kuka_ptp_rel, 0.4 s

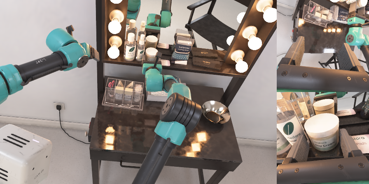R joints 20 35 86 153 32 3, 813 -433 329, 99 -9 -7, -9 -100 1, 68. L joints -42 29 85 -21 40 -133, 625 -113 489, 49 -41 -77, -15 -91 39, 74. Camera -173 -165 1173, 66 -15 -74, -11 -99 11

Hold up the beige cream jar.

R: PTP_REL {A1 -0.02, A2 0.16, A3 -0.44, A4 -0.22, A5 -0.26, A6 0.26}
R: GRIP(70.0)
